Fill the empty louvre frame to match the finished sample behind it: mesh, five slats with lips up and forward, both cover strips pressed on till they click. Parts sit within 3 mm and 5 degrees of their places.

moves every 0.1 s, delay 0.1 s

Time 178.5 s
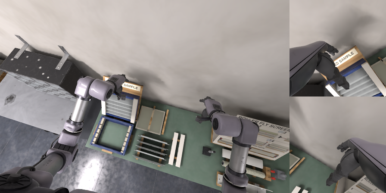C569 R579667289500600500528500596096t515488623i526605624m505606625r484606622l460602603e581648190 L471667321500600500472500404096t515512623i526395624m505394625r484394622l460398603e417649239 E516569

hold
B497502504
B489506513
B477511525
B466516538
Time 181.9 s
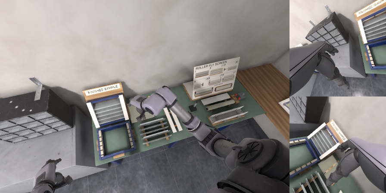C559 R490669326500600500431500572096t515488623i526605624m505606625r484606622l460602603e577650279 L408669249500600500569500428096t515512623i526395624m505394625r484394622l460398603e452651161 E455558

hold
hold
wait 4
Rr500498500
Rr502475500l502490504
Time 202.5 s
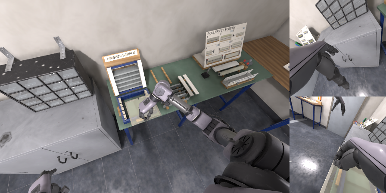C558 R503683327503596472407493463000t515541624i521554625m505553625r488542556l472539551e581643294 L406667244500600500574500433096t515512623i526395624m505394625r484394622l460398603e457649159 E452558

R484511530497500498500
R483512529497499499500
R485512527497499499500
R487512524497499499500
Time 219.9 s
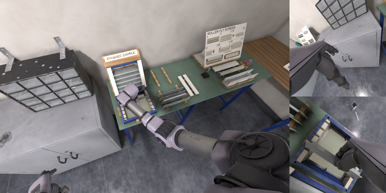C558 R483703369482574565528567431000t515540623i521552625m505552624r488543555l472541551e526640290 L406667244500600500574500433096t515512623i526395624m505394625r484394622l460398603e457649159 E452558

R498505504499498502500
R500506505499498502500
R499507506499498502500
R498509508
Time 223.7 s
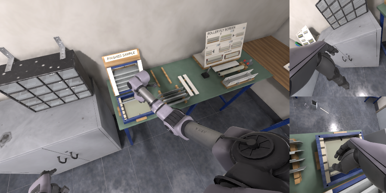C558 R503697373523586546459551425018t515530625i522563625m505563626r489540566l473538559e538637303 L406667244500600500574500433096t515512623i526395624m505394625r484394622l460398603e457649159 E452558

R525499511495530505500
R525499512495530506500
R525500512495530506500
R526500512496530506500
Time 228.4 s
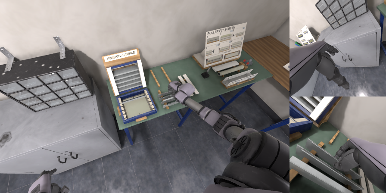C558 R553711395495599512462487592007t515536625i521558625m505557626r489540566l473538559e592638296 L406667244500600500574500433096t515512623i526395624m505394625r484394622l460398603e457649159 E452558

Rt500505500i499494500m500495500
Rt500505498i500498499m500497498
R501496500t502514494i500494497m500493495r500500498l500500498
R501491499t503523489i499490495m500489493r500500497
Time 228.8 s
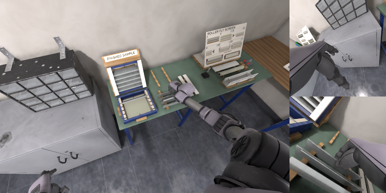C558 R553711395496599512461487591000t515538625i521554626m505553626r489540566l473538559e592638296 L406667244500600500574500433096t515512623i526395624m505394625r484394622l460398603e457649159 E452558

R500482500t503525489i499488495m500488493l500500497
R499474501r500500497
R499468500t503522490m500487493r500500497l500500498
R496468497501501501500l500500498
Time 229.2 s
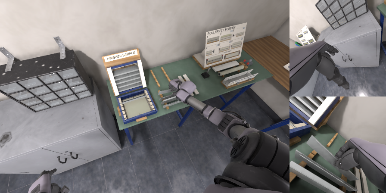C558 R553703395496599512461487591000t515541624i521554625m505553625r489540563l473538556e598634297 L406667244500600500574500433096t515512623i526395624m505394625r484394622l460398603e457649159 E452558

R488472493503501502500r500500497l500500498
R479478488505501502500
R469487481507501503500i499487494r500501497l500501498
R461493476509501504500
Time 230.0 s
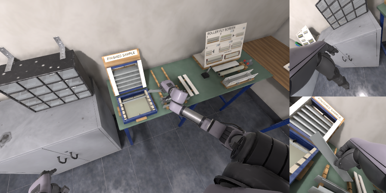C558 R529689382488593534467464587000t515541624i521554625m505553625r488541557l473539552e596643282 L406667244500600500574500433096t515512623i526395624m505394625r484394622l460398603e457649159 E452558

R456502474515500506500r500501499l500501499
R457504474515499506500
R459506476514499505500
R460509477513499504500
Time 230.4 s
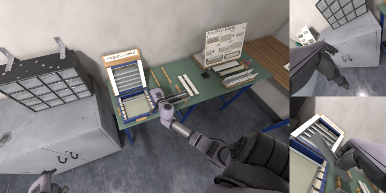C558 R510688371481582555472442576000t515541624i521554625m505553625r488543556l472540551e582651269 L406667244500600500574500433096t515512623i526395624m505394625r484394622l460398603e457649159 E452558

R464513480511498503500
R470517483509498502500
R476518486507499500500
R480516489506499499500
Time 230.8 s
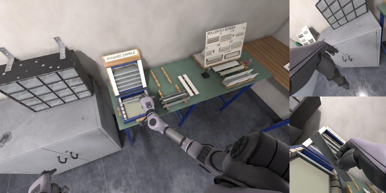C558 R494693362478570568474428564000t515541624i521554625m505553625r488543556l472540551e571654265 L406667244500600500574500433096t515512623i526395624m505394625r484394622l460398603e457649159 E452558

R485512492504499499500
R491508495
R496505497501499500500
R498502499
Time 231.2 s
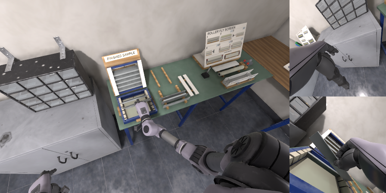C558 R487698358478565573472424559000t515541624i521554625m505553625r488543556l472540551e565655265 L406667244500600500574500433096t515512623i526395624m505394625r484394622l460398603e457649159 E452558

hold
R500500500499500500500
hold
hold
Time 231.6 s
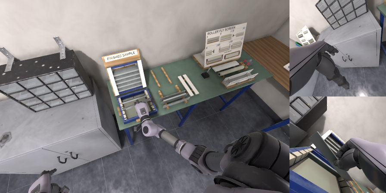C558 R486699358478565573472424559000t515541624i521554625m505553625r488543556l472540551e564655265 L406667244500600500574500433096t515512623i526395624m505394625r484394622l460398603e457649159 E452558

hold
R500500501500502499500
R499500501501503497500
R498500500502505494500
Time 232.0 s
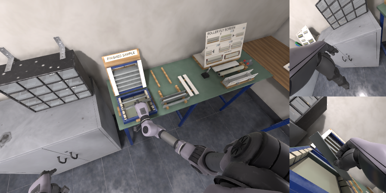C558 R486699358480565573472424559000t515541624i521554625m505553625r488543556l472540551e564655265 L406667244500600500574500433096t515512623i526395624m505394625r484394622l460398603e457649159 E452558

R498501499502507492500
R496501499502508490500
R495501500503509489500
R496501502503509490500
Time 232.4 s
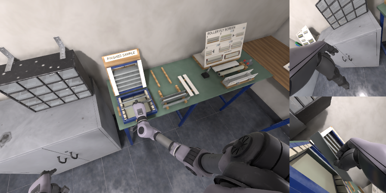C558 R486699358496564577468426560000t515541624i521554625m505553625r488543556l472540551e558655264 L406667244500600500574500433096t515512623i526395624m505394625r484394622l460398603e457649159 E452558

R496503502503508491500
R497504503502506493500
R497504504501504495500
R498504503
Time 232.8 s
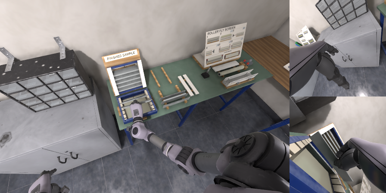C558 R485700360512560579466428560000t515541624i521554625m505553625r488543556l472540551e549654265 L406667244500600500574500433096t515512623i526395624m505394625r484394622l460398603e457649159 E452558

R499504502500501499500
hold
hold
R500500500
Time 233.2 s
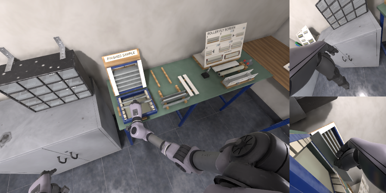C558 R485702360514560579466428561000t515541624i521554625m505553625r488543556l472540551e546653267 L406667244500600500574500433096t515512623i526395624m505394625r484394622l460398603e457649159 E452558

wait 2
R499500500500499499500
R499501501501499499500
R499503502501499499500
R499504503501498499500
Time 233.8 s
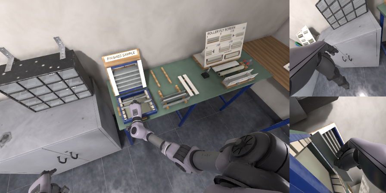C558 R484702360514560579464428560000t515541624i521554625m505553625r488543556l472540551e546653267 L406667244500600500574500433096t515512623i526395624m505394625r484394622l460398603e457649159 E452558

R498504503
R498505504
R497505504499500501500
R498505504499499501500t504521491m500487492
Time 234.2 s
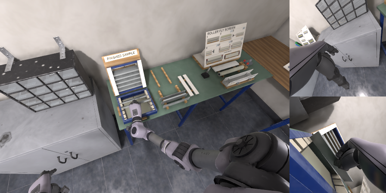C558 R484704362513559580463428559000t515541624i521554625m505553625r488543556l472540551e545653270 L406667243500600500574500433096t515512623i526395624m505394625r484394622l460398603e457649159 E452558

R499507506499498502500
R499508508499498502500
R499507507499498502500
R499505504
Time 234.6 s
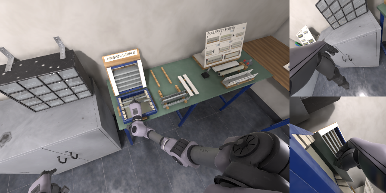C558 R483707365510560579463428559000t515541624i521554625m505552625r488543556l472540551e544652273 L406667244500600500574500433096t515512623i526395624m505394625r484394622l460398603e457649159 E452558

R500503502
R500501501
hold
hold
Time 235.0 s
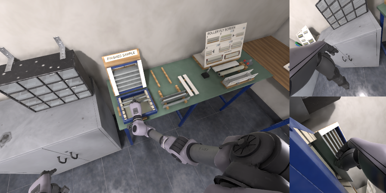C558 R482708366508561579463428559000t515541624i521554625m505552625r488543556l472540551e543651275 L406667244500600500574500433096t515512623i526395624m505394625r484394622l460398603e457649159 E452558

Rt502516494i499490496m500490495
Rt501506498i500497499m500497498
Rt500499500i500501500m500501500
hold
Ri500501500m500501500
Rt500500499
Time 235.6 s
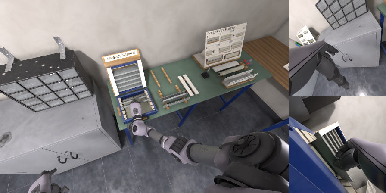C558 R483708366508561579463428559001t515539624i521555625m505554625r488543556l472540551e543651275 L406667244500600500574500433096t515512623i526395624m505394625r484394622l460398603e457649159 E452558

Rt500498500i500503500m500503500
Rt500493500i501506500m500507500r500499503l500499502
Rt500490500i501507500m500508500r500498506l500499504
Rt500492500r500497507l500499505
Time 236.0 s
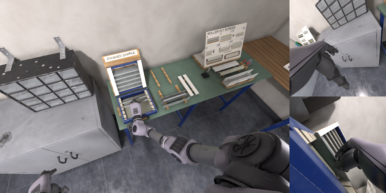C558 R483708366508561579463428559006t515536624i521558625m505557625r488542556l472540551e543651275 L406667244500600500574500433096t515512623i526395624m505394625r484394622l460398603e457649159 E452558

Rt500496500r500499506l500499505
Rt500500501r500500504l500499504
Rr500500503l500499504
R500498499
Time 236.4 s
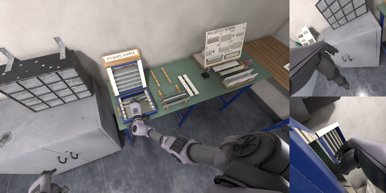C558 R483708366508561579463428559019t515529624i522563625m505563625r489540564l473538557e543651275 L406667244500600500574500433096t515512623i526395624m505394625r484394622l460398603e457649159 E452558

R501496497t500501500
R505493496499499502500
R509489496498498504500
R517485499496496508500
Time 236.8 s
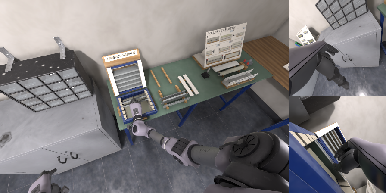C558 R483707365507561579464428559018t515530625i522563625m505563625r489540566l473538560e545652273 L406667244500600500574500433096t515512623i526395624m505394625r484394622l460398603e457649159 E452558

R524483503494493512500
R532483508492492514500
R539484512489492514500
R542487515487494510500
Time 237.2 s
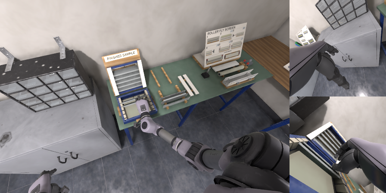C558 R493700366490568572470429563018t515530625i522563625m505563625r489540566l473538560e563654269 L406667243500600500574500433096t515512623i526395624m505394625r484394622l460398603e457649159 E452558

R544491516486497504500
R543494516485499499500
R540496515486500496500
R538499515487500495500
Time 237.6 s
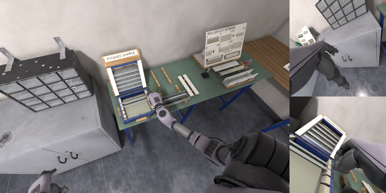C558 R511696372480581555471441576018t515530625i522563625m505563625r489540566l473538560e583650272 L406667244500600500574500433096t515512623i526395624m505394625r484394622l460398603e457649159 E452558

R538500515487501494500
R539501515486501493500
R537503514486501493500
R535504513487501494500
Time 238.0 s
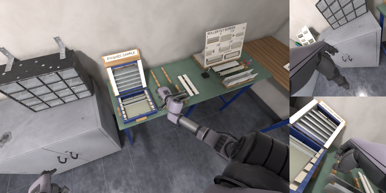C558 R528696378486592537467460586018t515530625i522563625m505563625r489540566l473538560e593646277 L406667244500600500574500433096t515512623i526395624m505394625r484394622l460398603e457649159 E452558

R531504512487500495500
R530504512488500495500
R529504512488501495500
R528504511488501495500
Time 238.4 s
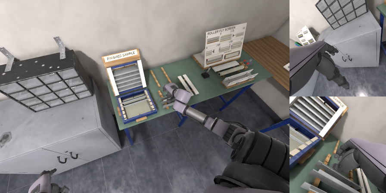C558 R542698382492598519465480591018t515530625i522563625m505563625r489540566l473538560e602638287 L406667244500600500574500433096t515512623i526395624m505394625r484394622l460398603e457649159 E452558

R524503510490500496500
R521503509492500496500
R515502506494500497500
R509501504496500498500
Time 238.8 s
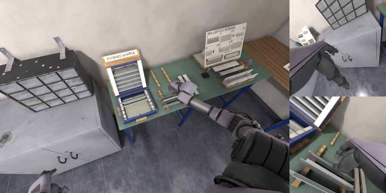C558 R553700386499600504464496593018t515530625i522563625m505563625r489540566l473538560e605631295 L406667244500600500574500433096t515512623i526395624m505394625r484394622l460398603e457649159 E452558

R504500502
hold
hold
hold
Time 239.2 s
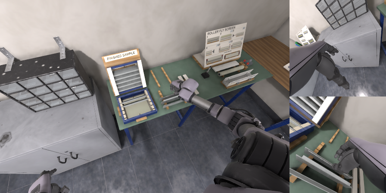C558 R556700387500600500464500593018t515530625i522563625m505563625r489540566l473538560e605630296 L406667244500600500574500433096t515512623i526395624m505394625r484394622l460398603e457649159 E452558

hold
R500503499t500502500i500498500m500498500
R501507499499501500500t500505498m500498499
R501511499t500502500i500499500m500499500
R501514499i500499500
R500514499
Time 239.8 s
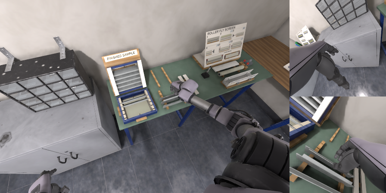C558 R556703387500600499465501594013t515533624i522562625m505561625r489540566l473538560e604631296 L406667244500600500574500433096t515512623i526395624m505394625r484394622l460398603e457649159 E452558

R500513499
R500512501
R499510502
R499507501
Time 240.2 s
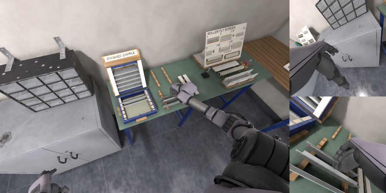C558 R556709386500600499465501594013t515533625i522561625m505562625r489540566l473538560e600635295 L406667244500600500574500433096t515512623i526395624m505394625r484394622l460398603e457649159 E452558

R500505501
hold
Rt500498500
hold
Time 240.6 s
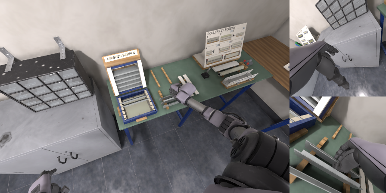C558 R556710387500600499465501594013t515533624i522561625m505562625r489540566l473538560e598636295 L406667244500600500574500433096t515512623i526395624m505394625r484394622l460398603e457649159 E452558

hold
R501501498507498503500t500503500i500496500m500496500
R502501497513496505500t500504500i500495500m500495500
R502501496510497504500i500495500m500495500
Rt500503501i499495500m500494500
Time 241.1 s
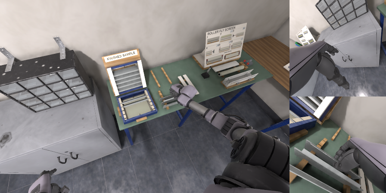C558 R556710387497600509462491592006t515537624i521558625m505559626r489540566l473538560e600636292 L406667244500600500574500433096t515512623i526395624m505394625r484394622l460398603e457649159 E452558

Rt500501501i499494500m500495500
Rt500499501m500494500
R500496500t501508497i500496498m500497498r500500499l500500499
R500490500t502519492i499492496m500493495r500500497l500500497
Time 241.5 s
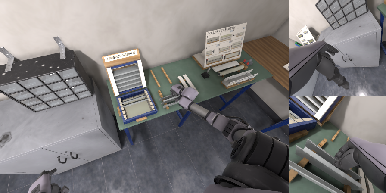C558 R556711387495599512462487592000t515538625i521554626m505554626r489540566l473538560e601636291 L406667244500600500574500433096t515512623i526395624m505394625r484394622l460398603e457649159 E452558

R500482500t503526487i499489494m500491493
R500475500t503523489m500490494r500500497
R498468500t503523490i499486495m500488494r500500497l500500498
R496466498501500500500t503522490i499486494l500500498
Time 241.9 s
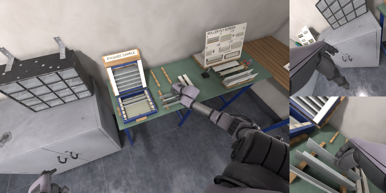C558 R556703387495599512462487592000t515542623i521554625m505554625r489540563l473538557e606632292 L406667244500600500574500433096t515512623i526395624m505394625r484394622l460398603e457649159 E452558

R488471493503500501500r500500497l500500498
R479478488505501502500r500501497l500500498
R468487481507501503500
R460493476510501504500r500501498l500501498
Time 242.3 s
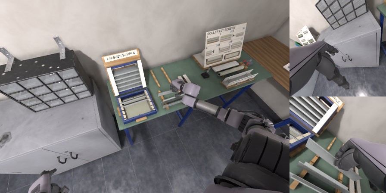C558 R551691384494598517463482591000t515541623i521554625m505553625r489540559l473538554e613626292 L406667244500600500574500433096t515512623i526395624m505394625r484394622l460398603e457649159 E452558

R456497474512501505500
R453499472514501506500
R453501472515501506500r500501499l500501498
R452502472516501507500
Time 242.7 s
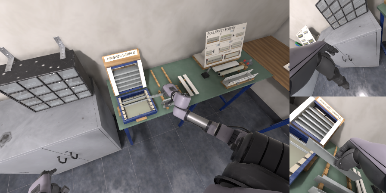C558 R532688374488593534466464587000t515541623i521554625m505553625r488541557l473539553e602641278 L406667244500600500574500433096t515512623i526395624m505394625r484394622l460398603e457649159 E452558

R454503473516500506500
R456503474516499506500
R459506476514499505500
R461510478513498504500
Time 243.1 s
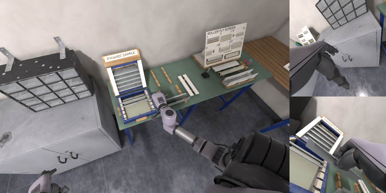C558 R512688363481581556472441576000t515541623i521554625m505553625r488542556l472540551e586651263 L406667243500600500574500433096t515512623i526395624m505394625r484394622l460398603e457649159 E452558

R465514480511498503500
R470517483509499502500
R477518486507499500500
R481516490505499499500
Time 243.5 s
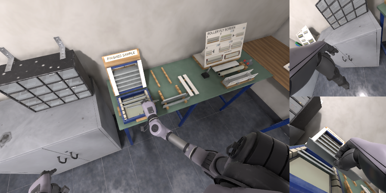C558 R496693354478569569474428564000t515541623i521554625m505553625r488542556l472540551e575654259 L406667244500600500574500433096t515512623i526395624m505394625r484394622l460398603e457649159 E452558

R487512493503499500500
R491508495502499500500
R496504497
hold
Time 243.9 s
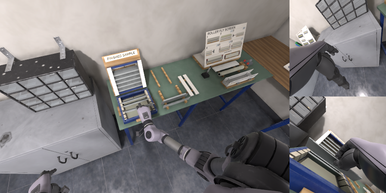C558 R490699350478565573473424559000t515541623i521554625m505553625r488542556l472540551e569655258 L406667244500600500574500433096t515512623i526395624m505394625r484394622l460398603e457649159 E452558

hold
hold
hold
R500502502
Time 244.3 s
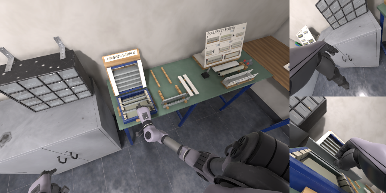C558 R489699350477565573473424559000t515541623i521554625m505553625r488542556l472540551e568655258 L406667244500600500574500433096t515512623i526395624m505394625r484394622l460398603e457649159 E452558

R499504504501500499500
R498505506502500498500
R498506507502499498500
R498506507
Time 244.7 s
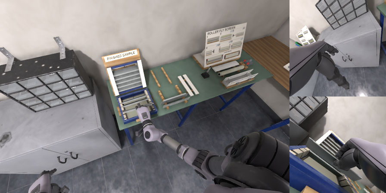C558 R489701352478564574471424558000t515541623i521554625m505553625r488542556l472540551e567655260 L406667244500600500574500433096t515512623i526395624m505394625r484394622l460398603e457649159 E452558

R498507506501500499500
R498506505
R498505504
R498504503500499501500
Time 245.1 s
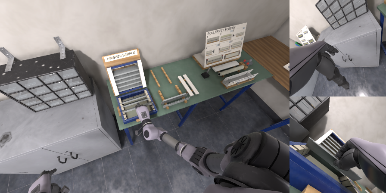C558 R488703355479563575470423556000t515541623i521554625m505553625r488542556l472540551e565655264 L406667244500600500574500433096t515512623i526395624m505394625r484394622l460398603e457649159 E452558

R498504503
R499505504499499501500
R499506505499498502500
R499508507499498502500
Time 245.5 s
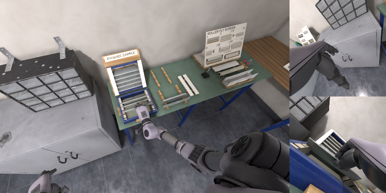C558 R487706356477563574470423556000t515541623i521554625m505553625r488542556l472540551e563655266 L406667244500600500574500433096t515512623i526395624m505394625r484394622l460398603e457649159 E452558

R499509508
R499507507500499501500
R499505504i499486494m500490495r500501499l500501500
R500503502
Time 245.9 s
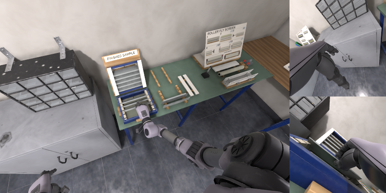C558 R487709359474563573471422556000t515541623i521554625m505553625r488542556l472540551e562654271 L406667244500600500574500433096t515512623i526395624m505394625r484394622l460398603e457649159 E452558

hold
R500500500
hold
Rt503518493i499489496m500492496
Rt501506498i500496499m500497499
Rt500499500i500501500m500501500
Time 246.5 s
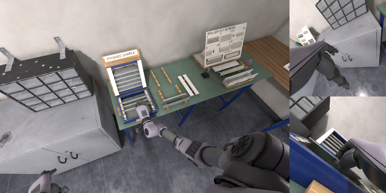C558 R487709359474563573471422556000t515541623i521554625m505553625r488543556l472540551e561654272 L406667244500600500574500433096t515512623i526395624m505394625r484394622l460398603e457649159 E452558

hold
Rm500501500
Rt500500499i500501500m500501500
Rt500498500i500503500m500503500
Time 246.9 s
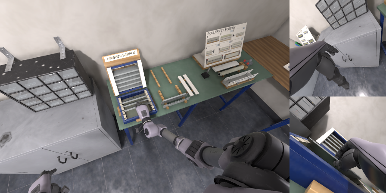C558 R487709359474563573471422556001t515539624i521556626m505555625r488543556l472540551e561654272 L406667244500600500574500433096t515512623i526395624m505394625r484394622l460398603e457649159 E452558

Rt500493500i501508500m500507500r500499503l500499502
Rt500490501m500507500r500498506l501498505
Rr500498507l501497506
Rm500503500r500498506l500498505
